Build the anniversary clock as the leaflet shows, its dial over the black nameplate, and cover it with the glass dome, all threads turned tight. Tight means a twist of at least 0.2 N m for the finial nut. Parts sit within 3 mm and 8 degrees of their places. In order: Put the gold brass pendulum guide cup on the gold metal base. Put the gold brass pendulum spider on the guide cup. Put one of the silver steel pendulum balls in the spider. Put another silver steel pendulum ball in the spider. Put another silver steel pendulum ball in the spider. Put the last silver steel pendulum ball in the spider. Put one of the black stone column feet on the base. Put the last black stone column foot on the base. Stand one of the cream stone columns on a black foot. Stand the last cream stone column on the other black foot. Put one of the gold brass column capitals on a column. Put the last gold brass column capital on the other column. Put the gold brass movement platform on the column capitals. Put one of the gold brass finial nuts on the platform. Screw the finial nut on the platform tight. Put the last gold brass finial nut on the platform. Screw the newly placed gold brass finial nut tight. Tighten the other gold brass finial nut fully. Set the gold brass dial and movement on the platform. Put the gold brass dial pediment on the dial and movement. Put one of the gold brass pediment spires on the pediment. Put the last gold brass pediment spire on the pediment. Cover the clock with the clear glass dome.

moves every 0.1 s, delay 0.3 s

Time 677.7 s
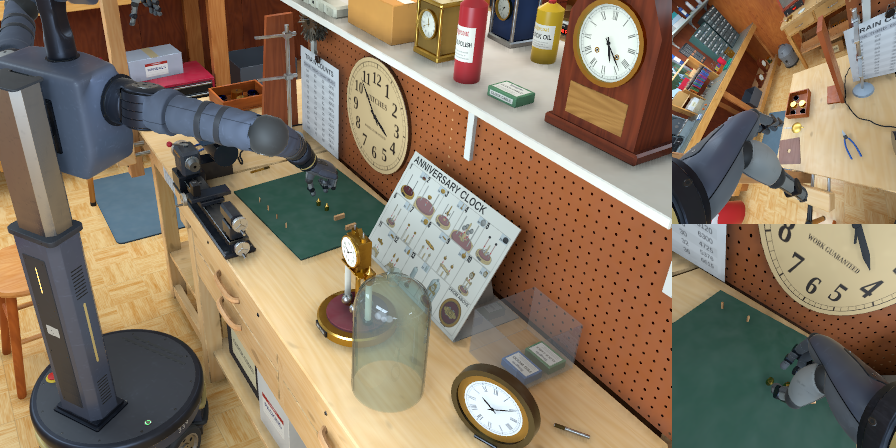C533 R489767703492598515588500548014t515526624i515567625m507543574r490540566l479539560e462680614 L354668798500600500452500412096t515512623i521394624m504394625r487393622l472396602e270655778

R499514501
R499512501
R499507501
hold
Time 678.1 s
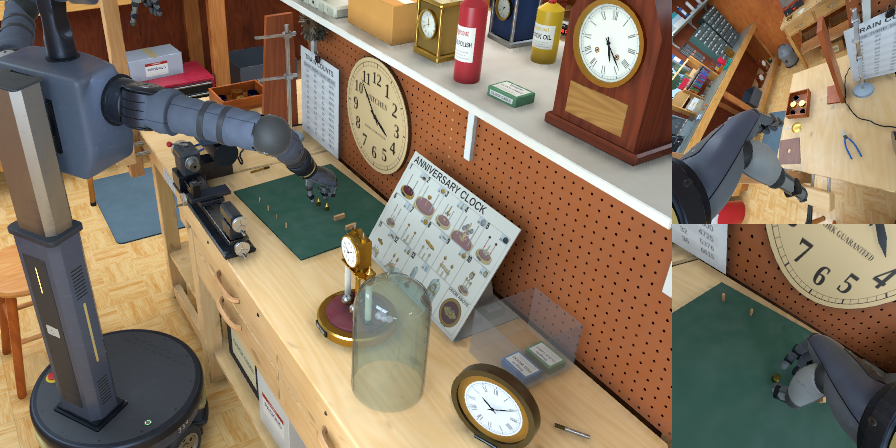C533 R489774704492599515588500548014t515526624i515567625m507543574r490540566l479539560e464682617 L354668798500600500452500412096t515512623i521394624m504394625r487393622l472396602e270655778

hold
Rt500503500i500497500
Rt500504500i500496500
hold
Rt500504500i500496500
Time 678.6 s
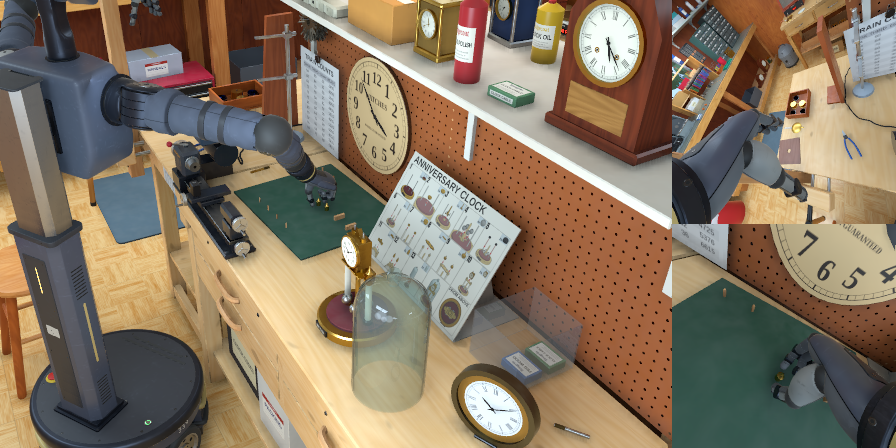C533 R488776704492598515588500548013t515527624i515567625m507543574r490540566l479539560e464683619 L354668798500600500452500412096t515512623i521394624m504394625r487393622l472396602e270655778

Rt500504500i501496500
Rt500504500i501496500
Rt500505500i501496500
Rt500505500i500496500
